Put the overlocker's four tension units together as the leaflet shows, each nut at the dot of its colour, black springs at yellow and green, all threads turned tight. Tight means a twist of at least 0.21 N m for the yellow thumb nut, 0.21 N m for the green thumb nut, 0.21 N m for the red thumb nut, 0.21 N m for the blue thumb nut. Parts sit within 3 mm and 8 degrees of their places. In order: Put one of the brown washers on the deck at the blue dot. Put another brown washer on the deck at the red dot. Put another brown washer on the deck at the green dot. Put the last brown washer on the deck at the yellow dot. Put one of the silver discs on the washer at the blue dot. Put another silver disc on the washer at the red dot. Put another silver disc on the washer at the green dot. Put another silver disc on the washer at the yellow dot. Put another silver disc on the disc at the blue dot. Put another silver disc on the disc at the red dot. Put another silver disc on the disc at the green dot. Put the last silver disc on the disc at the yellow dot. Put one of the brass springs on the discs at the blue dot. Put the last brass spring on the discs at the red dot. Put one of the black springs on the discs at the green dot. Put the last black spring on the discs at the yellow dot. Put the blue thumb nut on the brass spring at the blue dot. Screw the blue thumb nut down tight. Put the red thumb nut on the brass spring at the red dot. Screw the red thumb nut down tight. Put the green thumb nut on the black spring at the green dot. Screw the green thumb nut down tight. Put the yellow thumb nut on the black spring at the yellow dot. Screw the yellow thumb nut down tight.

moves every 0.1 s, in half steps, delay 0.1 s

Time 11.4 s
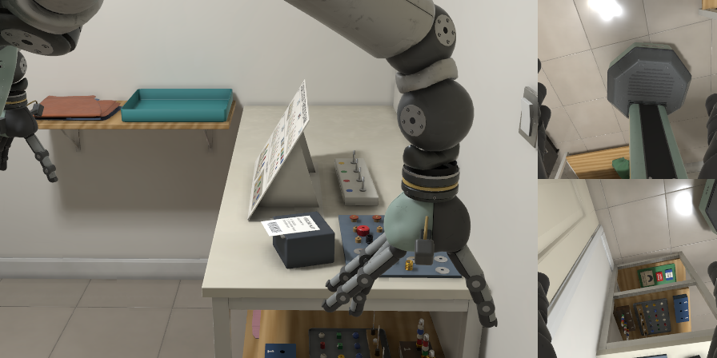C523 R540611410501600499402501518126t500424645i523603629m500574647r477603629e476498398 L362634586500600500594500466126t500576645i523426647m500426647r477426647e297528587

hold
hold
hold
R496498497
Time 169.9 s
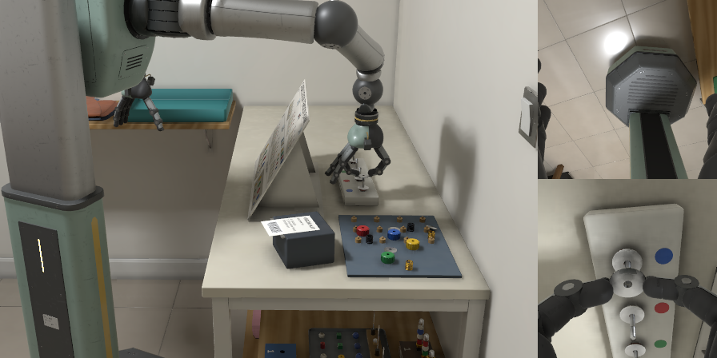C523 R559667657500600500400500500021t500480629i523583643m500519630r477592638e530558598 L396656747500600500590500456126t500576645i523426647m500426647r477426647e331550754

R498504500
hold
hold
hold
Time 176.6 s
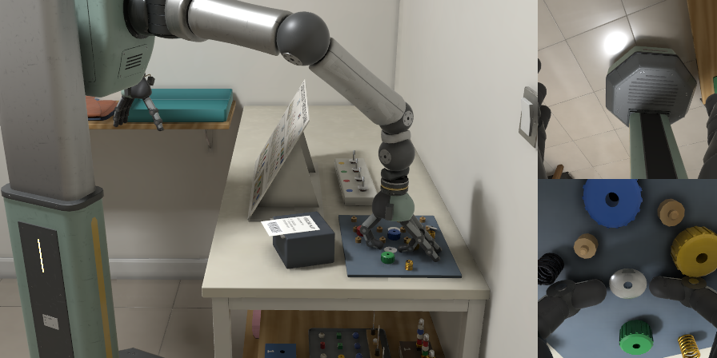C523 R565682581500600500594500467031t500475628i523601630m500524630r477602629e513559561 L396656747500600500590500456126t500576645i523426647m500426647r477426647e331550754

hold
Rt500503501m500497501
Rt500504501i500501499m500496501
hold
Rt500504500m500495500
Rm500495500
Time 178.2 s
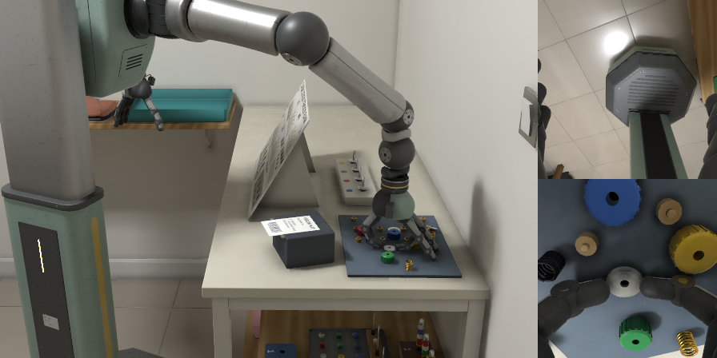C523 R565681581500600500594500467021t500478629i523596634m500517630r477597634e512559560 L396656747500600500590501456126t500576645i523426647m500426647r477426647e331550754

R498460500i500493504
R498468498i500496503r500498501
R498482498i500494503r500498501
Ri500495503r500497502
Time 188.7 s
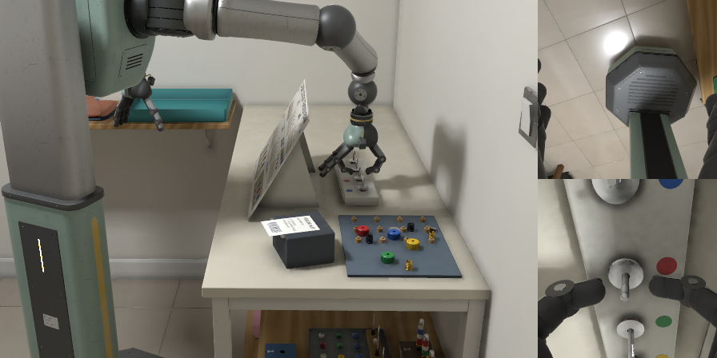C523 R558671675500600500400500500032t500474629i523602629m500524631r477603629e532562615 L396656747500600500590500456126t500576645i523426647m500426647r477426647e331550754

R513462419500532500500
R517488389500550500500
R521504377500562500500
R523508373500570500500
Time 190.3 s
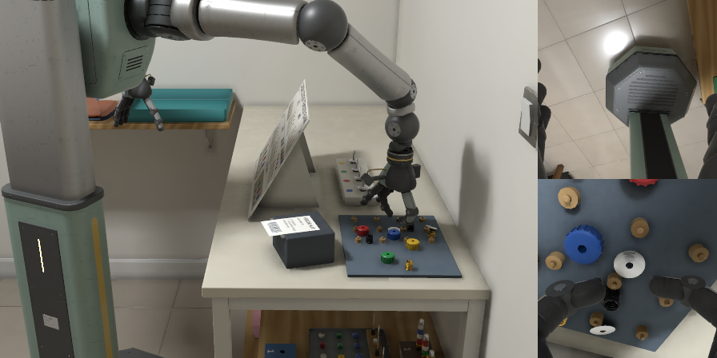C523 R571675607500600500456500590032t500474629i523602629m500524631r477602629e522555575 L396656747500600500590500456126t500576645i523426647m500426647r477426647e331550754

R496512500500504498500
R494524502500508498500
R494528502500506500500
R496524502
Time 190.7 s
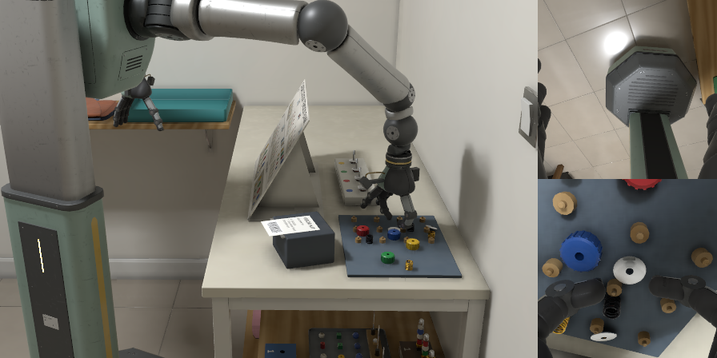C523 R571678607500600500459501591032t500474629i523602629m500524631r477602629e523556576 L396656747500600500590500456126t500576645i523426647m500426647r477426647e331550754

R498516500
R498510498
hold
R496502498
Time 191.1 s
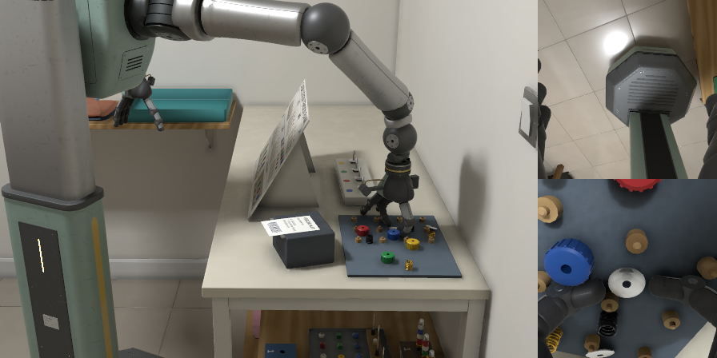C523 R571682607500600500460500591031t500474629i523602629m500524630r477602629e524557579 L396656747500600500590500456126t500576645i523426647m500426647r477426647e331550754

Rt500501500
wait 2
Rt500503500m500497501
Rt500505500m500496500
hold
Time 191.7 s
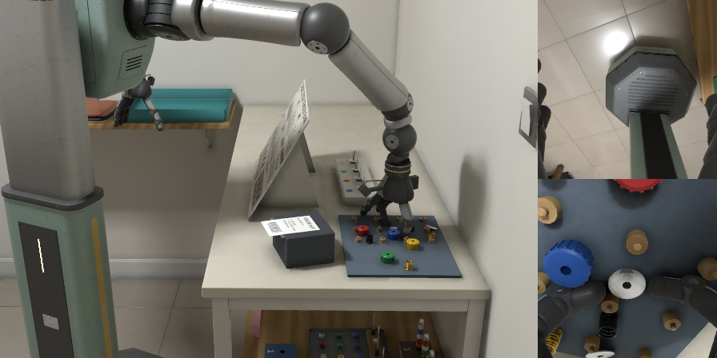C523 R571682607500600500460500591031t500474629i523602629m500524630r477602629e524557579 L396656747500600500590500456126t500576645i523426647m500426647r477426647e331550754

Rm500495500
Rt500503500
Rm500496500
Rt500503500m500500501
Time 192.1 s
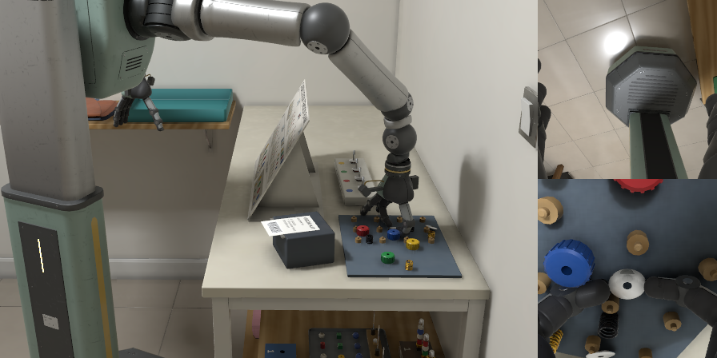C523 R571682607500600500460501592024t500478629i523602629m500520630r477602629e524557579 L396656747500600500590500456126t500576645i523426647m500426647r477426647e331550754

Rt500504500
hold
Rt500499500m500499500
Rt500501499i500498502m500496499r500499501
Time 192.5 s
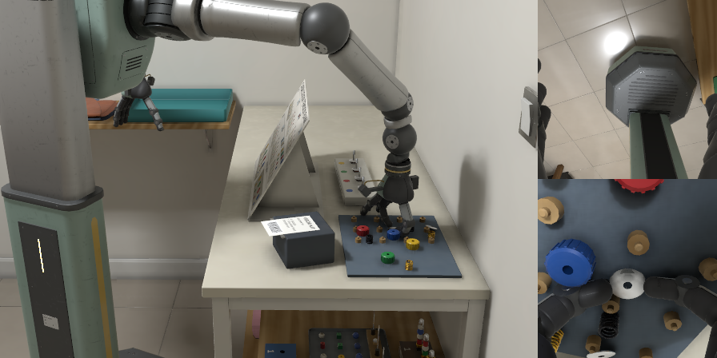C523 R571682607500600500460500592022t500479629i523602629m500519630r477602629e524557579 L396656747500600500590500456126t500576645i523426647m500426647r477426647e331550754

Rt500502499i500494505m500494498r500495504
R498496500r500493506
R498488498i500494505r500493506
R498482498t500504499i500494505r500494505
R496474498i500494505
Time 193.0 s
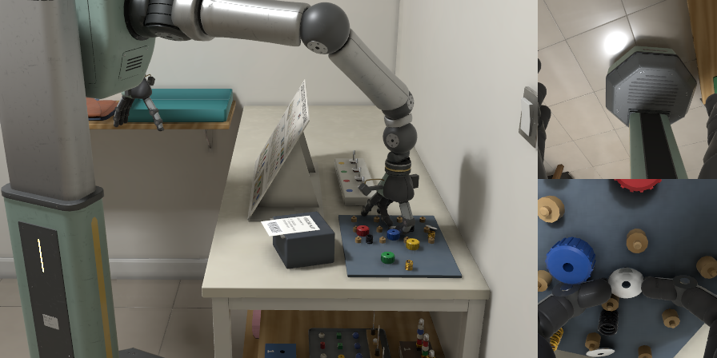C523 R571681607500600500460500591021t500479629i523597634m500518630r477596635e524557578 L396656747500600500590500456126t500576645i523426647m500426647r477426647e331550754

R498468500i500493505r500497502
R498462498
R498466502i500498502m500495498r500499501
R498482500i500498501r500497502
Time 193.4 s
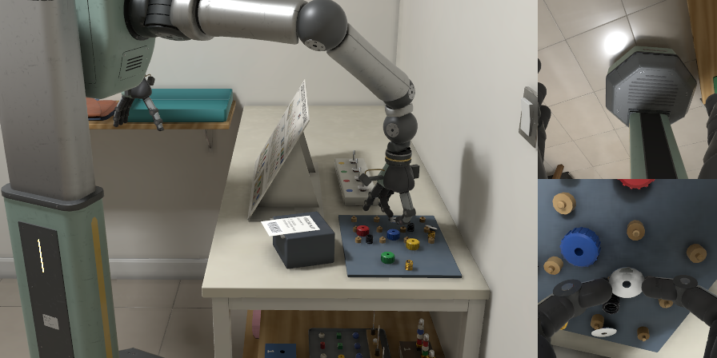C523 R571674607500600500460500591021t500479629i523590639m500518630r477592638e522555575 L396656747500600500590500456126t500576645i523426647m500426647r477426647e331550754

hold
Ri500500499r500498501
hold
R496492498r500499501
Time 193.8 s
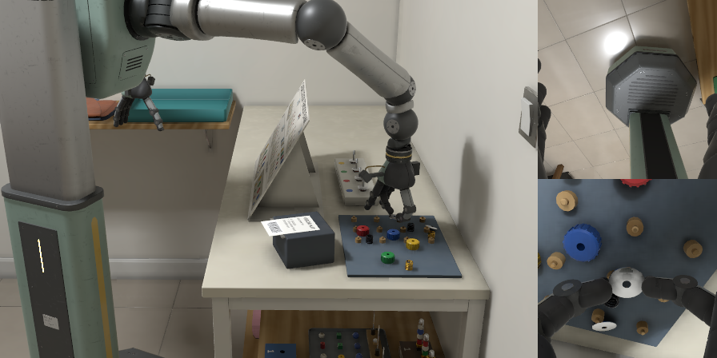C523 R571673607500600500460500591021t500479629i523585642m500518630r477589640e522554574 L396656747500600500590500456126t500576645i523426647m500426647r477426647e331550754

R496482498r500497502
R496468504500498500500
R495452518500494500500r500501499
R492450540500486500500r500501499
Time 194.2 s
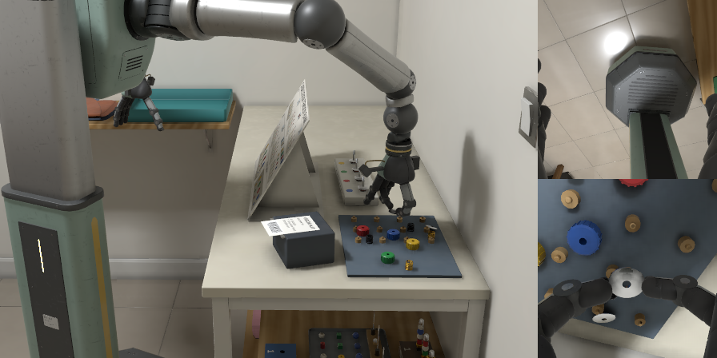C523 R571669608500600499459500591021t500479629i523586642m500518630r477586641e521553573 L396656747500600500590500456126t500576645i523426647m500426647r477426647e331550754

R489462569500476500500
R486476585500468500500r500498501
R485486585500464500500
R487490577500464500500r500497502
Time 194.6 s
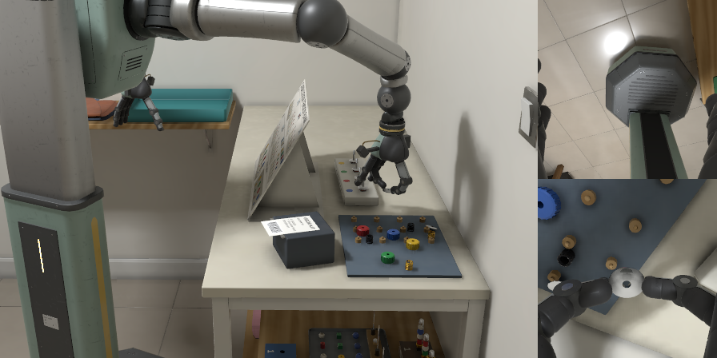C523 R569662621500600500445500583021t500479629i523586642m500518630r477588640e522553575 L396656747500600500590500456126t500576645i523426647m500426647r477426647e331550754

R487492573500464500500
R487492567500464500500
R487492567500464500500
R489492567500464500500
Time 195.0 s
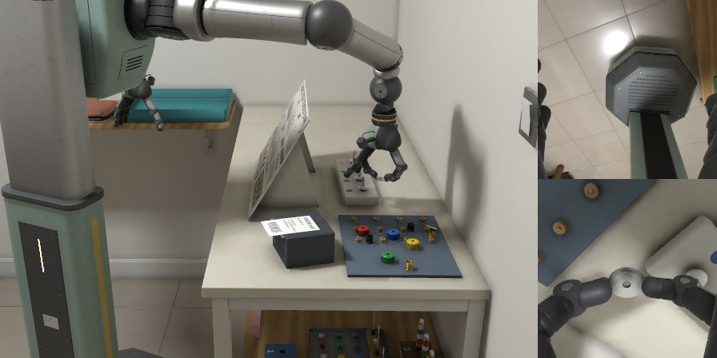C523 R566661637500600500424500565021t500479629i523586642m500518630r477585642e526556583 L396656747500600500590500456126t500576645i523426647m500426647r477426647e331550754

R489492565500464500500
R489492567500464500500r500501499
R489492565500466500500
R487492571502464500500
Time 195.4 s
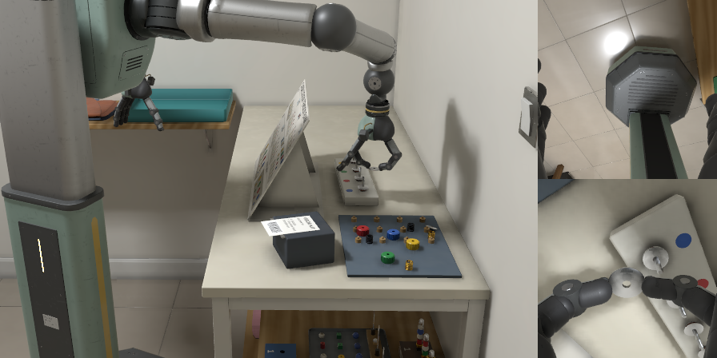C523 R564659653500600500408500539021t500479629i523586642m500518630r477585642e529559593 L396656747500600500590500456126t500576645i523426647m500426647r477426647e331550754

R487492571500464498500r500499501e510504560
R485490579500464498500
R486488587500466500500
R484492595500470500500t500504498r500501499
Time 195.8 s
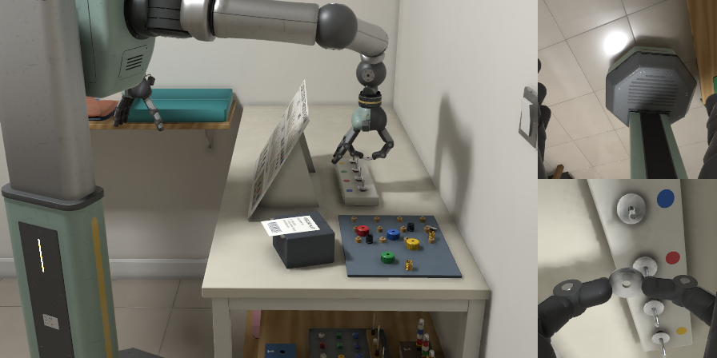C523 R562658670500600500401500513021t500479629i523586642m500518630r477585642e531560605 L396656747500600500590500456126t500576645i523426647m500426647r477426647e331550754

R484496599500480500500
R484508587500490500500
R488528559r500499500
R493536532
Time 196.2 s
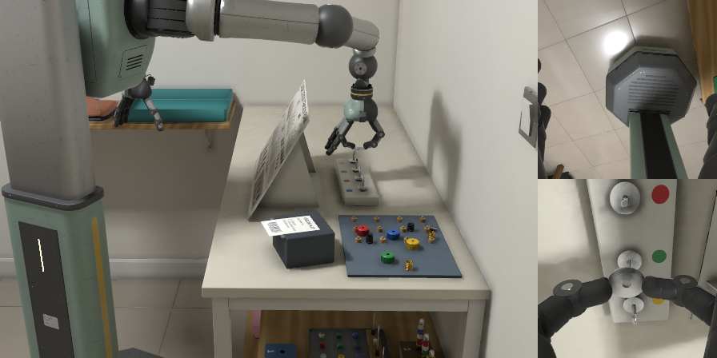C523 R559659689500600499400500500021t500479629i523586642m500518630r477586642e531563624 L396656747500600500590500456126t500576645i523426647m500426647r477426647e331550754

R496530510r500497501
R498518500502500498500
hold
hold
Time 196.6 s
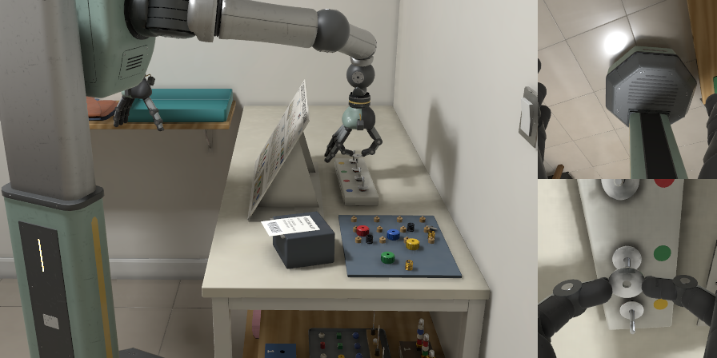C523 R559665692500600500400500500021t500479629i523586642m500518630r477582643e530567629 L396656747500600500590500456126t500576645i523426647m500426647r477426647e331550754

hold
hold
R496500498
R496502498
R496504498
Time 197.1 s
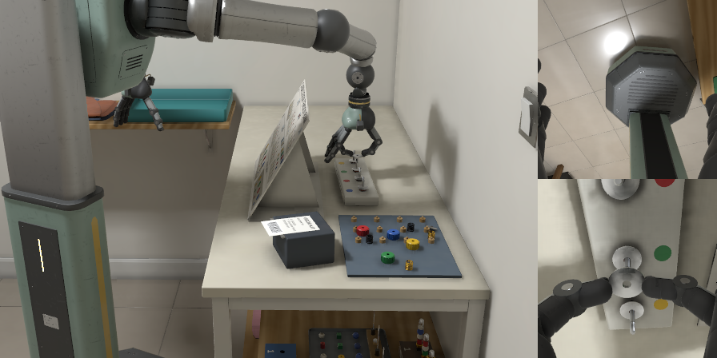C523 R558665692500600500400500500021t500479629i523586642m500518630r477582643e530567629 L396656747500600500590500456126t500576645i523426647m500426647r477426647e331550754

R496504500
R496502500
R498502498
R498504498
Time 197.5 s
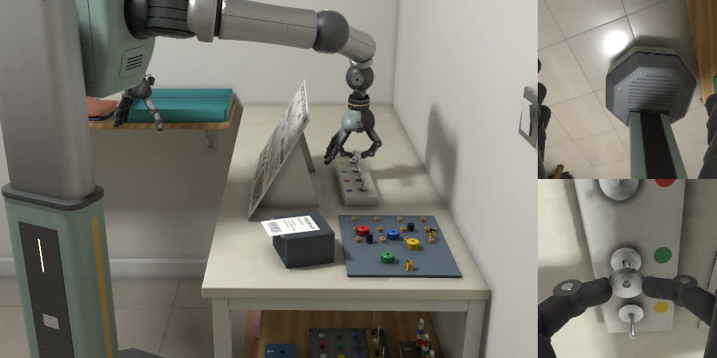C523 R558667692500600500400500500021t500479629i523586642m500518630r477582643e530567629 L396656747500600500590500456126t500576645i523426647m500426647r477426647e331550754

R498504498
hold
hold
R496498498
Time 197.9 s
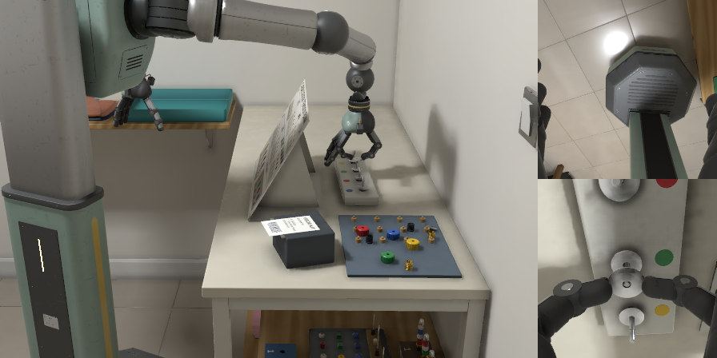C523 R558668692500600500400500500021t500479629i523586642m500518630r477582643e530568630 L396656747500600500590500456126t500576645i523426647m500426647r477426647e331550754

hold
R498498498
R498506498
R498514498
